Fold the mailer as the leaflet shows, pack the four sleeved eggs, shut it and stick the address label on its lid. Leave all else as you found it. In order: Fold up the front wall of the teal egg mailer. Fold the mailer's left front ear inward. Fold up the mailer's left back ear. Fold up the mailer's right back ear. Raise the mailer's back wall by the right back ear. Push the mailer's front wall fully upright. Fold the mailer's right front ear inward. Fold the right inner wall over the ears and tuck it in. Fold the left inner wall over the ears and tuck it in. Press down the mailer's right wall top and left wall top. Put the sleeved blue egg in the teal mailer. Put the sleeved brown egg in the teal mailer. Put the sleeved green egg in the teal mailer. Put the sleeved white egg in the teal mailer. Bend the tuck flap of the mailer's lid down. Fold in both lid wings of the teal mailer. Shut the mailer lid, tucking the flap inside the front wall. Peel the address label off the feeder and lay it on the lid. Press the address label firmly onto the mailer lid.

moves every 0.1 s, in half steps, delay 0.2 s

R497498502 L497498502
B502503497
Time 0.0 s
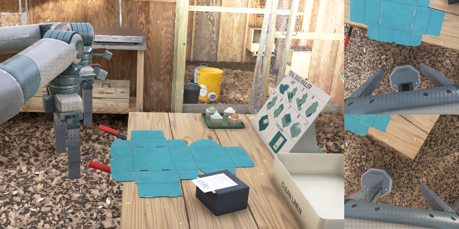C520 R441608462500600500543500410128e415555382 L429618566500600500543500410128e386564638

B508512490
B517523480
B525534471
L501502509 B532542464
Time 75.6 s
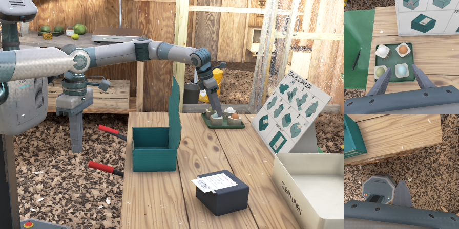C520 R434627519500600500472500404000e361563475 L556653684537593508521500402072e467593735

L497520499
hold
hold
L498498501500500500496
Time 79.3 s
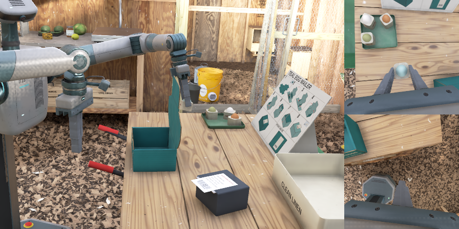C520 R434627519500600500472500404000e361563475 L514636664521597487516484403048e460586745

L388474417e518470460
L395472412500504500500
L404474404502502496500
L418476396504502495500
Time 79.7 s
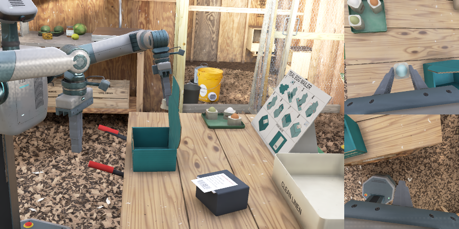C520 R434627519500600500472500404000e361563475 L495632651518597485515482403048e462580740

L442482385507502493500
L470488377511502491500e542458360
L504498375513502487500e537464349
L532504378514500484500e529472347
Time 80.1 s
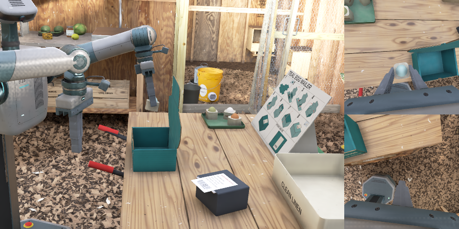C520 R434627519500600500472500404000e361563475 L483628633522597488513485402048e468573721

L551510385515500483500e520482348
L560514393517500482500
L554522414515500483500
L542526438512500485500
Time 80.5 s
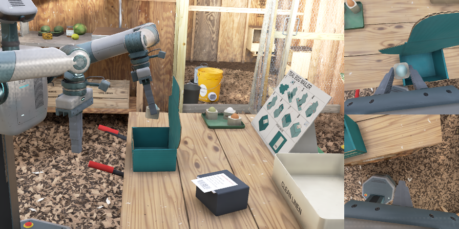C520 R434627518500600500472500404000e361563475 L488629611529596498512494401048e472569695

L525522468507500489500
hold
hold
hold
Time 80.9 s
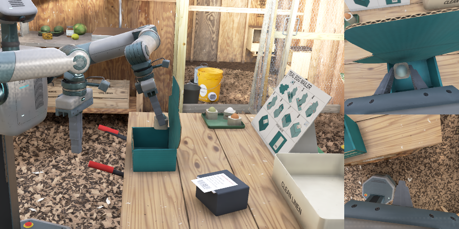C520 R434627518500600500472500404000e361563475 L495633601537593505512500401048e473570683

hold
hold
hold
hold
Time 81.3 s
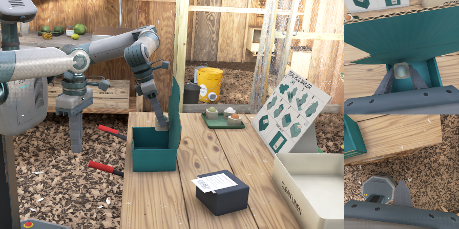C520 R434627518500600500472500404000e361563475 L495634601537593504512500401048e473570683

L499498506
hold
hold
hold
hold
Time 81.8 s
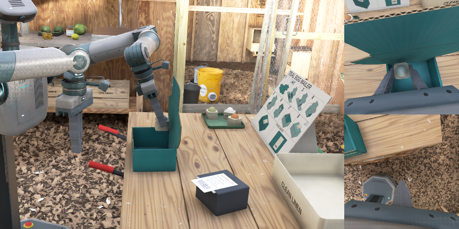C520 R434627518500600500472500404000e361563475 L495634601537593504512500401048e473570683

L499526503
L502556503
L502582503
L501590502
L498586501
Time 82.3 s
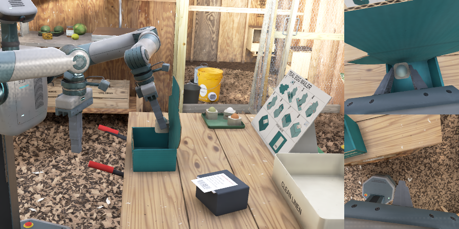C520 R434627518500600500472500404000e361563475 L495639601537593505512500401048e474574683

L497576502
L497556502
L498536504
L498524504
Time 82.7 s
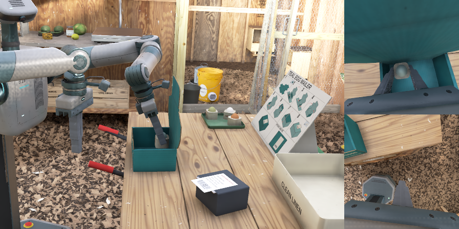C520 R434627518500600500472500404000e361563475 L496654601537593505512500401048e476582682

L499518503
hold
L498504501500500500516
hold
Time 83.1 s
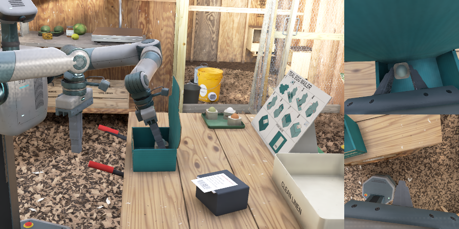C520 R434627518500600500472500404000e361563475 L495659601537593505512500401049e477584682

hold
hold
hold
hold
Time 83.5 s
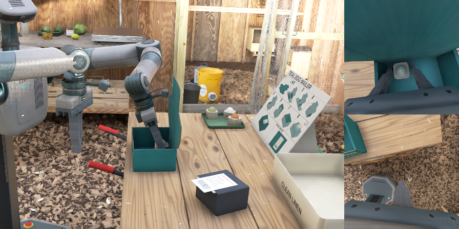C520 R434627518500600500472500404000e361563475 L495659601537593505512500401064e477585682

L499474503
L499450503
L499426503
L497414502
L497408502
L497408507
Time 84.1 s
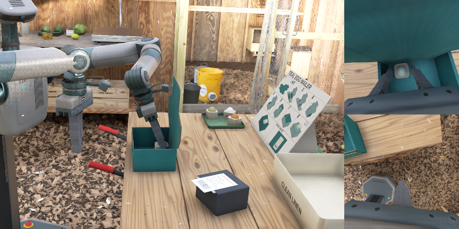C520 R434627518500600500472500404000e361563475 L495651601537593505512500401064e476579683

L489420531497498502500
L476436560493494504500e489464566
L462464593491490508500
L453486617489488509500
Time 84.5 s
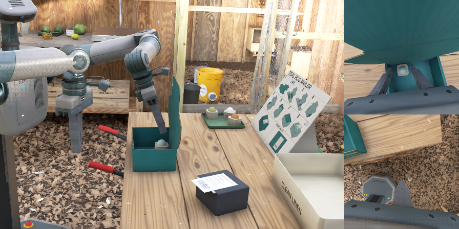C520 R434627518500600500472500404000e361563475 L494636603537593504512499401064e474571688

L452506630491486508500
L458514635491486508508
L476514638494486506500
L500512639497484507500e465524636
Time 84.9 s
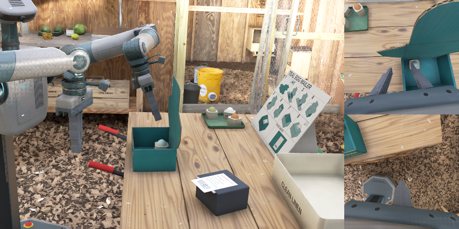C520 R434627519500600500472500404000e361563475 L487634622533595500519494402064e471572710

L530508634498484504500
L556504626499484503500
L582500611503484501500
L601496600503484498500
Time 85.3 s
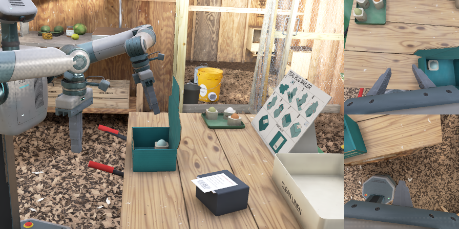C520 R434627519500600500472500404000e361563475 L488636645530595500528491404072e465576732

L614494587507484496500
L620494578507484493500e494506513
L626494569511482491500
L630492564511482488500
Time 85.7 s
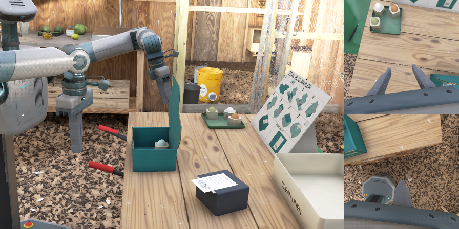C520 R434627519500600500472500404000e361563475 L506636662530595505537493407072e461580740

L633492558512482485500
L636492551513484483500
L639494545514484481500
L641494539518484479500
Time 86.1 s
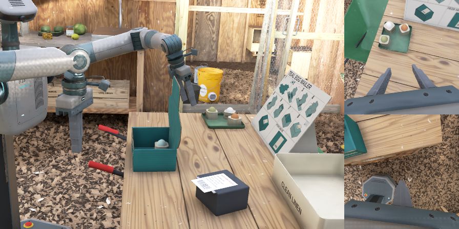C520 R434627519500600500472500404000e361563475 L528635673534593514546496411072e463580737

L643492535518484477500
L642494531520484476500
L642496531521484473500
L636500528521486473500
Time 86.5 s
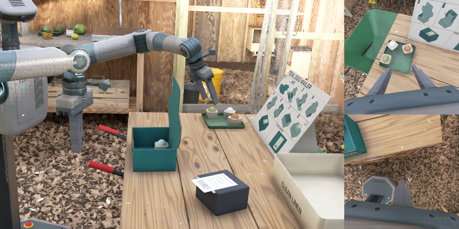C520 R434627519500600500472500404000e361563475 L552634680542587526554499416072e469581725

L607516523517488475500
L572530513513492480500
L538526507509496487500
hold
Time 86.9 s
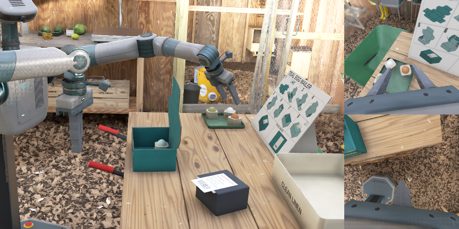C520 R434627518500600500472500404000e361563475 L574636685550578539561501421072e474584712

hold
hold
hold
hold
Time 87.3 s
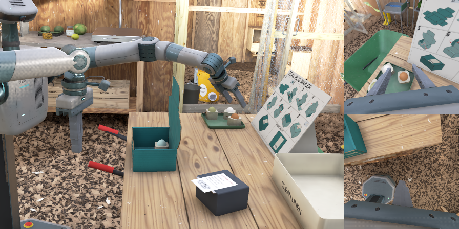C520 R434627519500600500472500404000e360563475 L577639686552575542562500422072e474586710

hold
hold
L497498499
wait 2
L497524499500498500500
L496550500499496498500
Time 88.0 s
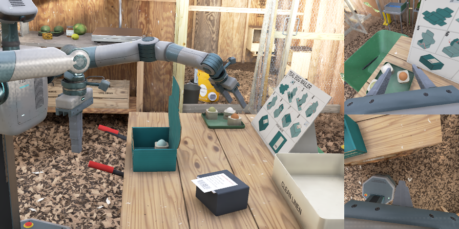C520 R434627519500600500472500404000e360563475 L577639685552574541562500421072e474586710

L497572502500494500500
L497576502
L498572501500498500500
L498564501
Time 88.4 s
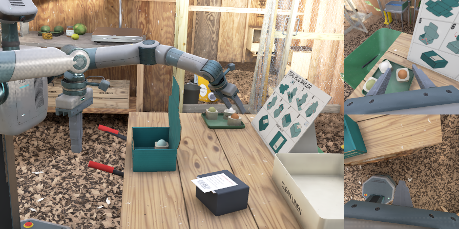C520 R434627519500600500472500404000e360563475 L577649685551574543564500423072e475591709

L498542501
hold
hold
hold
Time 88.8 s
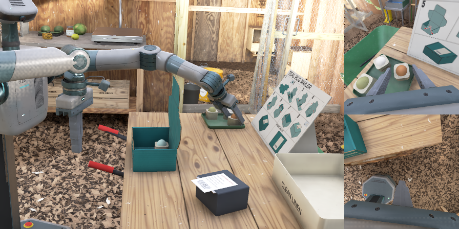C520 R434627519500600500472500404000e360563475 L577658685551574543564500423072e476595709

L497498502500500500496
hold
L497498502500500500496
hold
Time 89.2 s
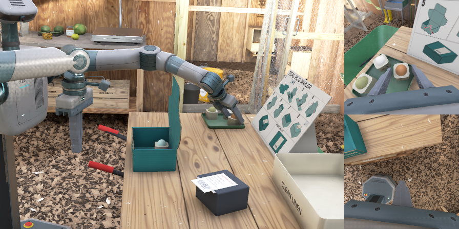C520 R434627519500600500472500404000e360563475 L577658685551574543564500423068e476596709

L498498501500500500496
hold
L498498501500500500496
hold
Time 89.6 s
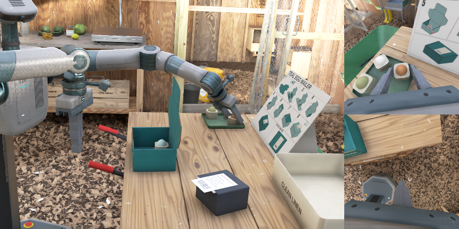C520 R434627519500600500472500404000e360563475 L577658685551574543564500423060e476596709

L498498501499500498496
hold
L498498501500500500496
hold
